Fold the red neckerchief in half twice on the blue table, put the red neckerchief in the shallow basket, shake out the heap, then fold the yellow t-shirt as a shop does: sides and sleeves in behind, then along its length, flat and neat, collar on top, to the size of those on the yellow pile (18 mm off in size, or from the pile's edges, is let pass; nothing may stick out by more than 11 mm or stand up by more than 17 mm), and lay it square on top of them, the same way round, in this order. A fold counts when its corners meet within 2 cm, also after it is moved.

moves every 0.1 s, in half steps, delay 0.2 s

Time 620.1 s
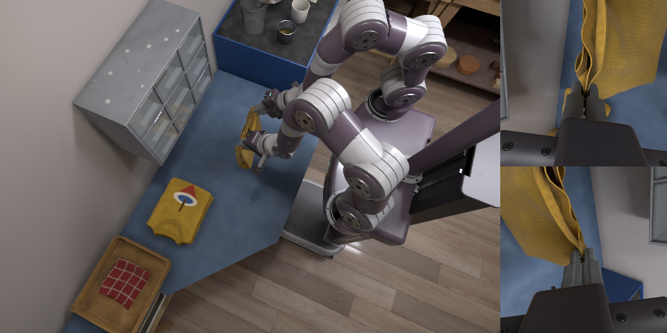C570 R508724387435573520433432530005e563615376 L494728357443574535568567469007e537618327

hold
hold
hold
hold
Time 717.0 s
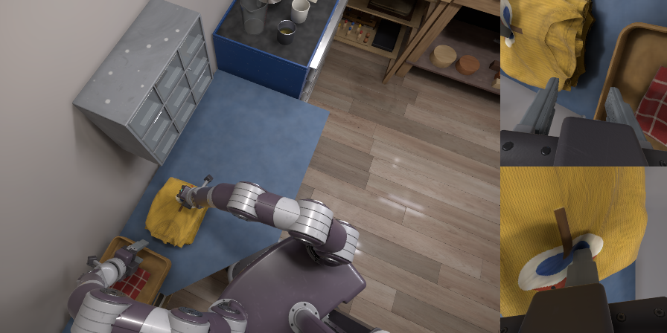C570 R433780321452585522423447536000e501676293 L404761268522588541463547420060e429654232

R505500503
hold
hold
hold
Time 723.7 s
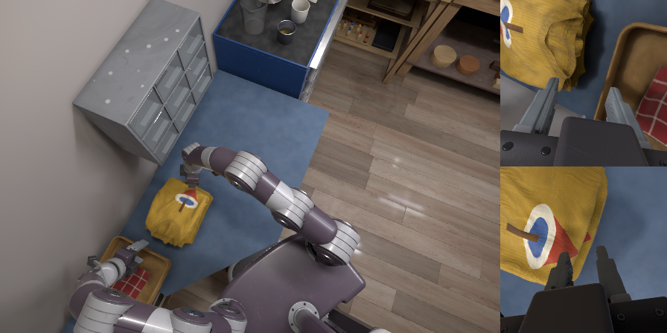C570 R443770332480597483500517599035e500671313 L404761268522588541463547420060e430654231

R511498508483522496500e505518518
R509498509485520497505e506518516
R509500509488518496500e504518515
R510498507488516496500e504516515
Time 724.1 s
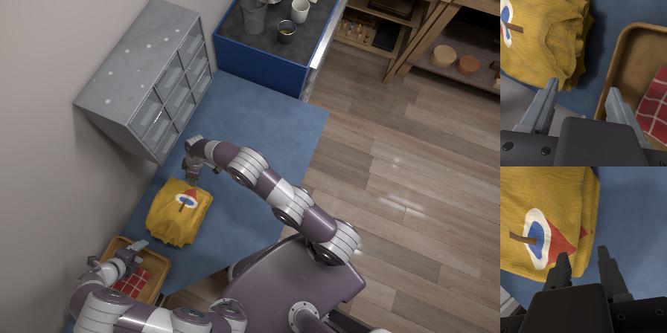C570 R445770334480595475517529594040e502674317 L404761268522588541463547420060e430654231

R508498506490514498500e504514512
R508498506490514498503e504514512
R507498505491514499500
R509498501494508498500
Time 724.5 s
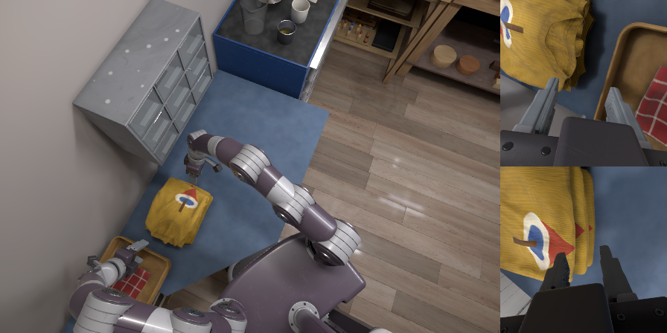C570 R446770336480593469529536589043e503677319 L404761268522588541463547420060e430654231

hold
hold
hold
R496504488503502500500
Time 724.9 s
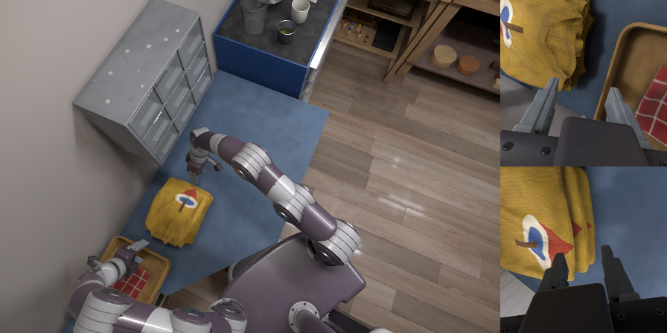C570 R447770337479592467534539586043e503677320 L404761268522588541463547420060e430654231

R488510475506504499500
R486514468510504497500
R486516468510504497497
R487516474510504497500
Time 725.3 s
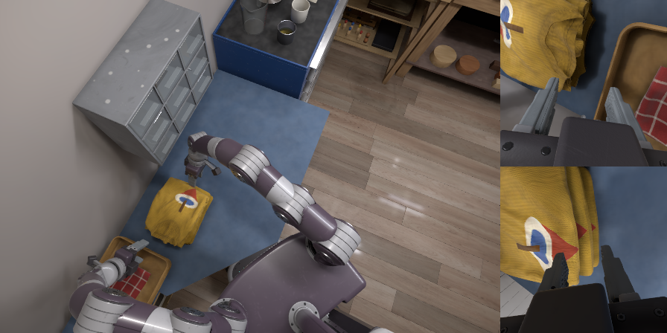C570 R444773331480594472537534587043e501676317 L404761268522588541463547420060e430654231

R491516479507502497500
R495514487506502499500
R499514492506502499500
R501514496504500498500
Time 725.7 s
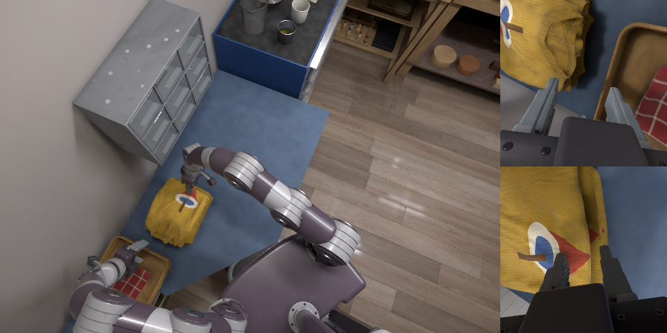C570 R442777328481596477539528587040e498676313 L404761268522588541463547420060e430654231

R502514497504500498500
R502514497
R502512497503500500497
R501508498503500500497
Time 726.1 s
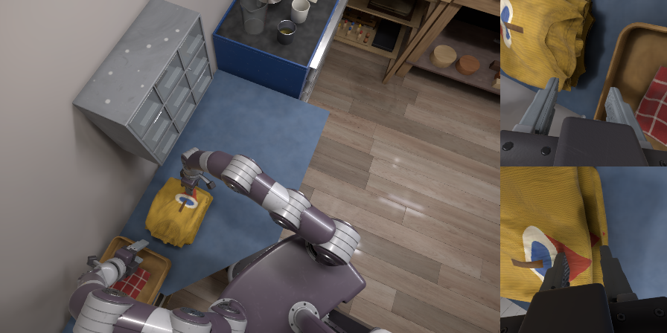C570 R442780327483596479540526588040e497678312 L404761268522588541463547420060e430654231

R503506500
hold
hold
hold
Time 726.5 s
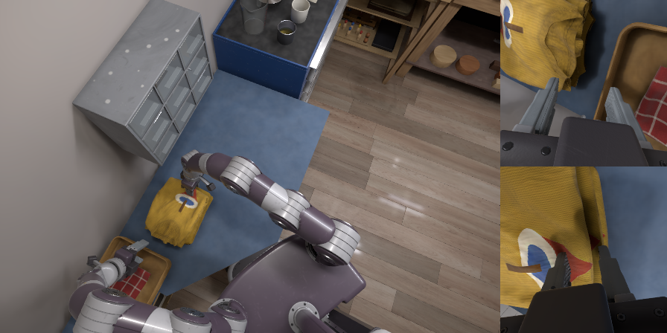C570 R442782327483597481540525588037e496679312 L404761268522588541463547420060e430654231

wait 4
R503500500503500500500
R503502500504500498500
R501500498505500496500
R501500498504500498500
hold
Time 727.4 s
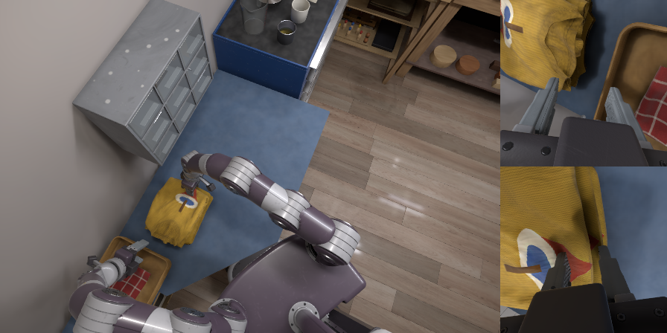C570 R442782327484597482540523589037e496679311 L404761268522588541463547420060e430654231

R501500498499500502495
R502500497496500502500
R501500496495500504494
R501500496493500503500
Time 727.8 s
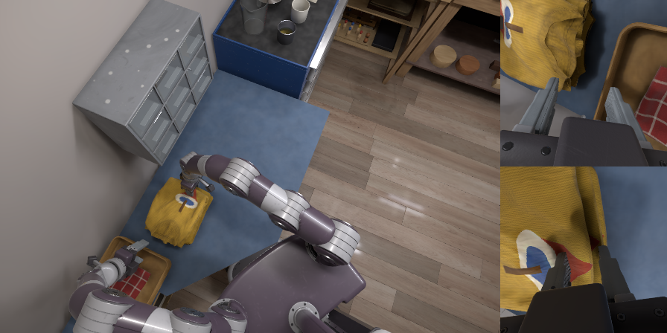C570 R442782326484597483540522589033e496680311 L404761268522588541463547420060e430654231

R502500497492500504496
R502500497492500504500
R501500496492498504497
R501500496491498506500
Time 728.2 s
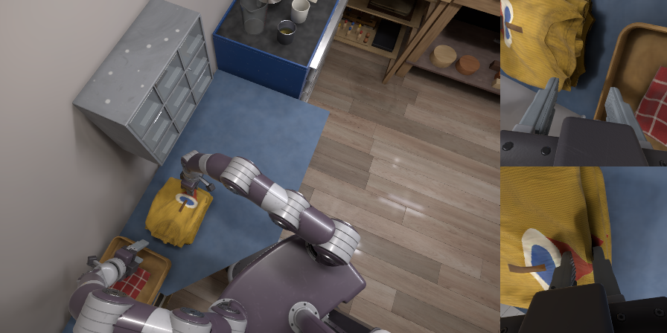C570 R441782326482596478539528588025e496680312 L404761268522588541463547420060e430654232

R502500497491500506497
R502500497492500504500
R502500497493500503500
hold
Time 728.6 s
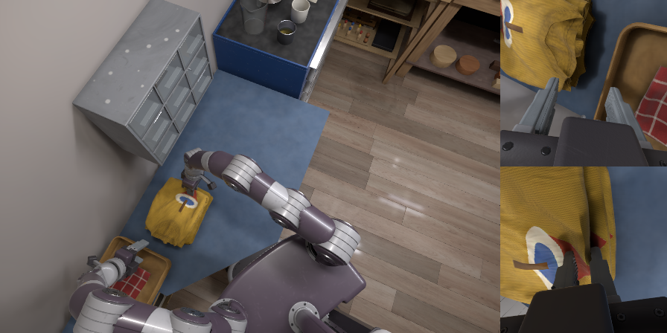C570 R441782325478593471538535586019e497682314 L404761268522588541463547420060e430654231

hold
R501500496495498504497
R501498496489498505490
R501498496489500505494
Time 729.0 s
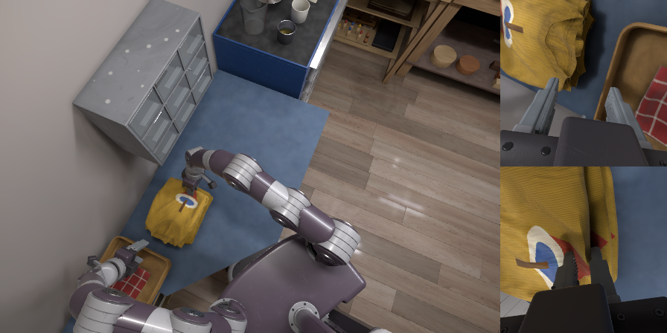C570 R441782325478592469537538585017e497683315 L404761268522588541463547420060e430654231

R501500496491500506497
R501500496493500503500
R502498497496500502500
hold
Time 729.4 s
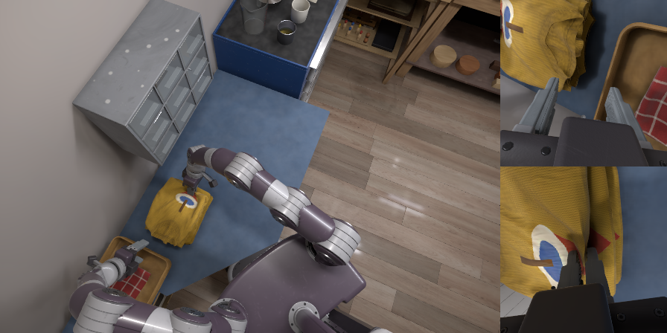C570 R441782324475589461535546582007e498685317 L404761268522588541463547420060e430654231

R501500498499500502500
hold
hold
hold
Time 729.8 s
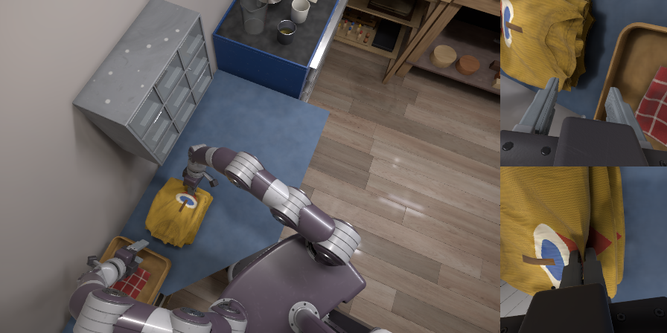C570 R441782324474588460535547581007e498685317 L404761268522588541463547420060e430654231

R501494498
R503490500
R503486502
R503484502
R503486502500500500490
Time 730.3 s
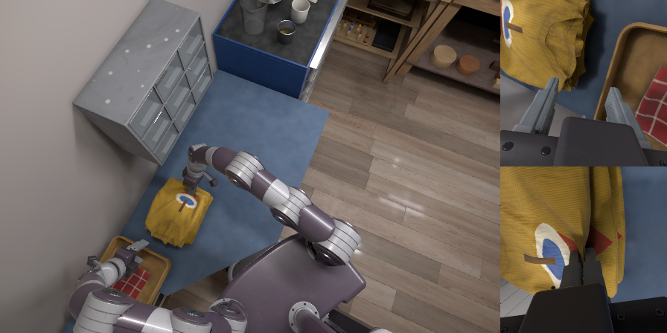C570 R441781324474588460535547581006e499684317 L404761268522588541463547420060e430654231

R505488503
R505492503
R505494503
R505494506
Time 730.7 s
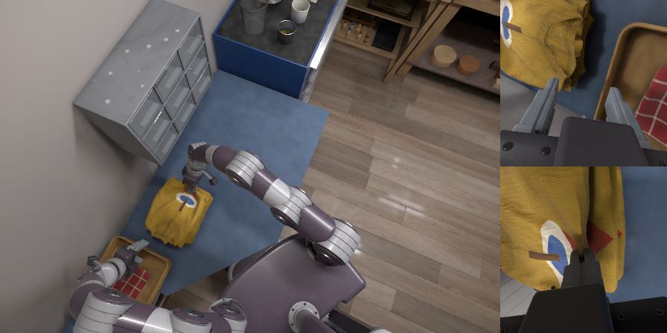C570 R441778325474588460535547581005e499682317 L404761268522588541463547420060e430654231

R507494507
R507496507
R505496506
R504496505
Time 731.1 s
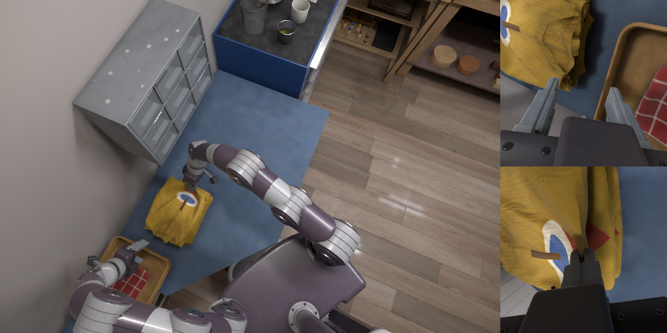C570 R442777326474588460535547581005e500682318 L404761268522588541463547420060e430654231

R505496503
hold
hold
R503498500
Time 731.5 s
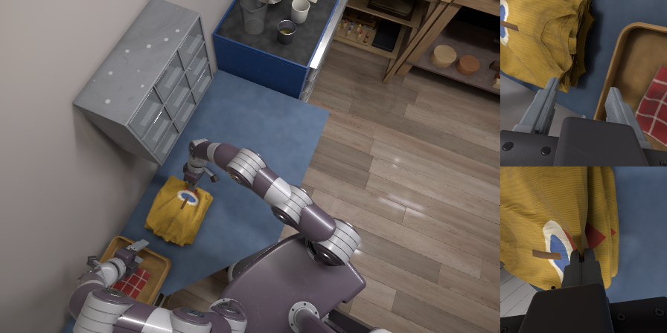C570 R442777327474588460535547581005e500682318 L404761268522588541463547420060e430654231

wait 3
R503504500
R503510500
R503512500
R503512500
R503510500
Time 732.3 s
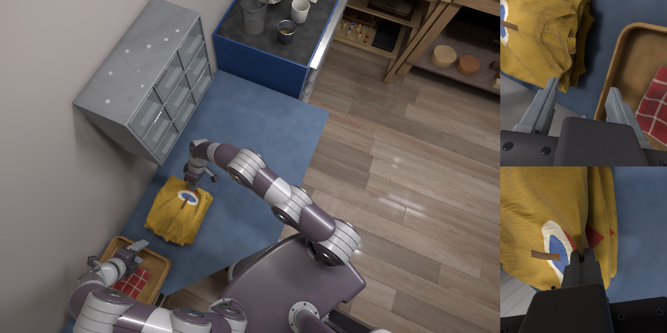C570 R442779327474588460535547581005e500683318 L404761268522588541463547420060e430654231

R504508501500500500510
R503504502504500498504
R503500502508500496505
R504498505511500495500
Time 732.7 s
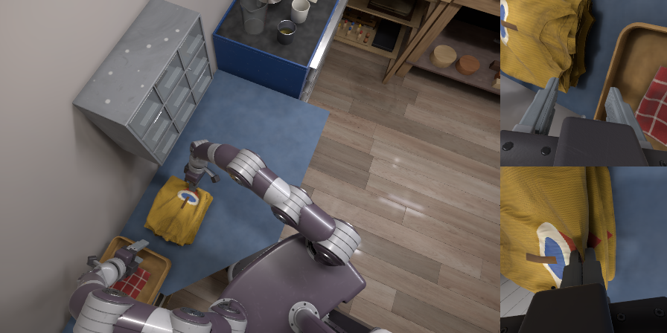C570 R442781327474588461535547581015e500685319 L404761268522588541463547420060e430654231

R505500506513500495522
R507498507513502495500
R507498507511502495529
R505496506
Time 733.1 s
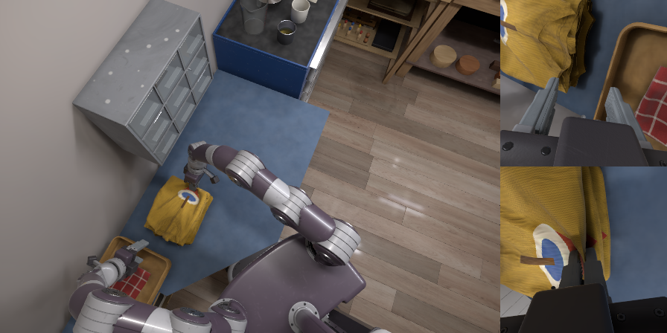C570 R443781329478592468537538585013e499682317 L404761268522588541463547420060e430654231

R505492506503500500503
R505488506
R505484506
R507478507
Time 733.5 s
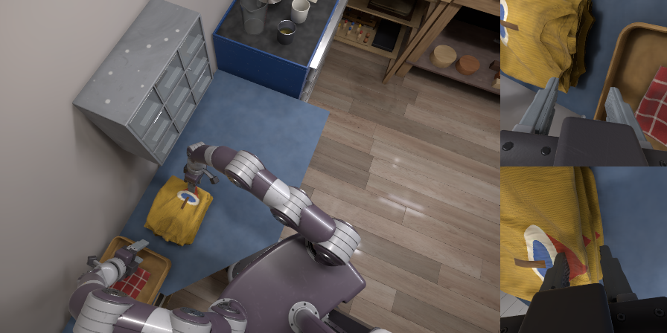C570 R443780330479594472538534586040e499681316 L404761268522588541463547420060e430654231

R510474510
R512470511501500498500
R511468512
R508470510
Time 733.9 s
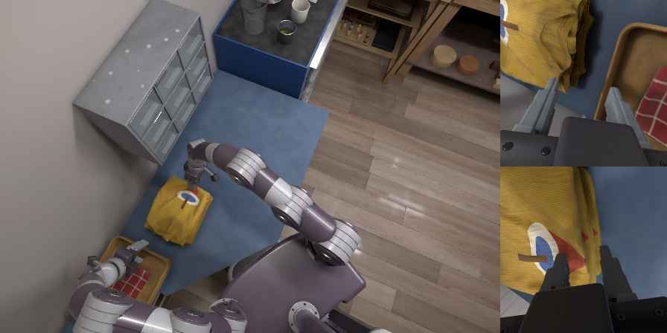C570 R445776332479594472538534586040e501677317 L404761268522588541463547420060e430654231

R507476507501500498500
R507484505
hold
hold
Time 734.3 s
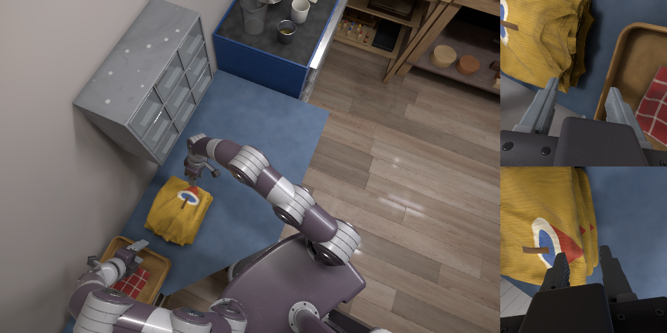C570 R446770334480594473539533586040e502674317 L404761268522588541463547420060e430654231

hold
L503500517499500502496
L505502535499500502491
L506504551499500502500
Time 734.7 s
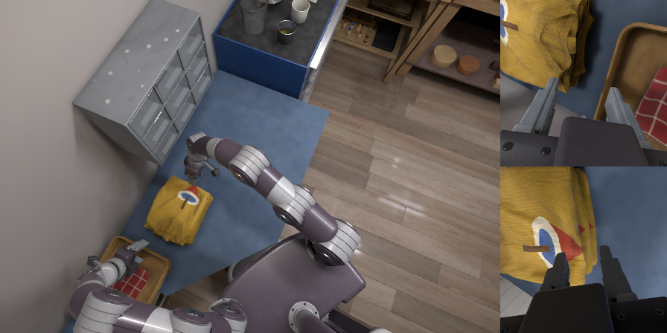C570 R446770334480594473539533586040e502674317 L404762269522589541462546420056e430654232

L508506559496500502493
L508506565
L507506566498500503494
L507506566498498503500
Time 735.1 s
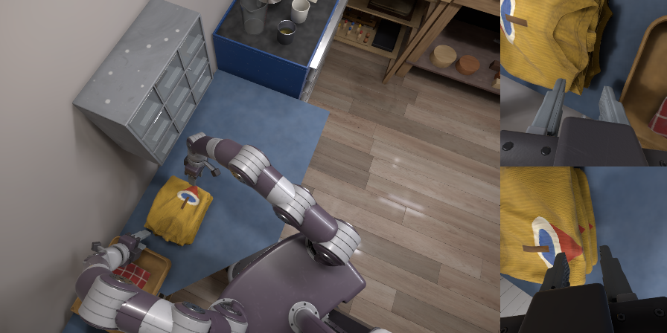C570 R446770335480594473539533586040e502674317 L405763281521590539462544419044e431656240

L507506566496498502495
L508504562
L507504556499500502497
L505502545
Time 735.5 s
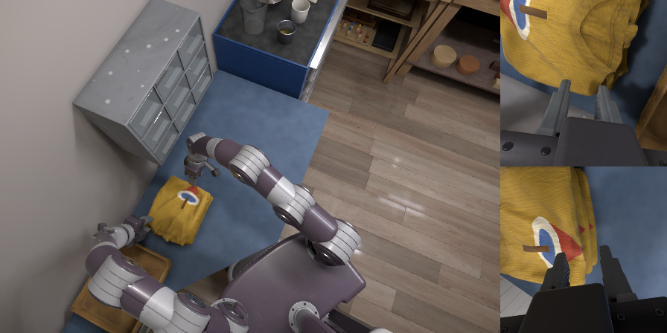C570 R446770334480594473539533586040e502673317 L406765296520591536462541417033e432660250

L506502533499500502500
L505500518
hold
hold
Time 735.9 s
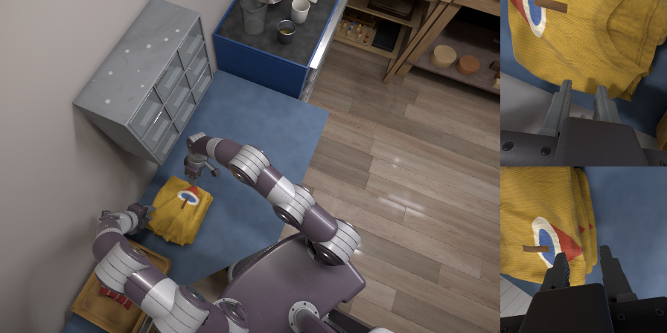C570 R446770335480594473539533586040e502673317 L407766304519592535461540417030e433662254

hold
hold
L508498523500500500492
L514500549500500500482
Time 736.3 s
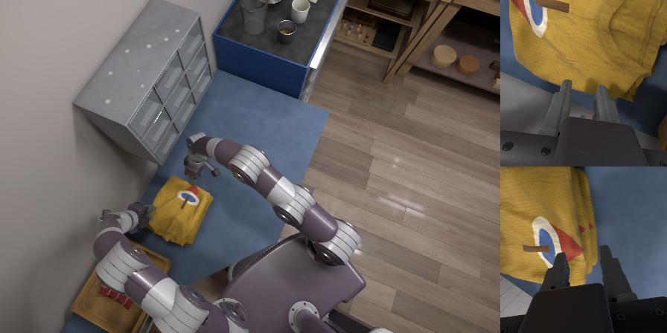C570 R446770334480594473539533586040e502673317 L407766304519592535461540417030e433662254

R503498500 L521502564
L522502569502500501495
L522504567
L521506561500500500495
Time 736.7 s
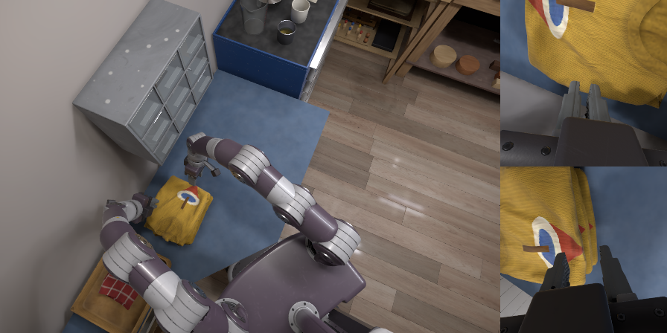C570 R446770334480594473539533586040e502673317 L410767316519592535461540417004e435665261

L516506550
L512506538
L509510526
L507514515
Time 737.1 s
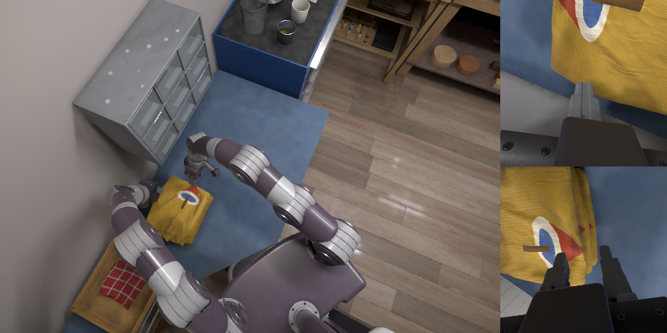C570 R446770334480594473539533586040e502673317 L414768328519592535461540417000e437670268

L506516509
L504516505
L502516501
L503516500
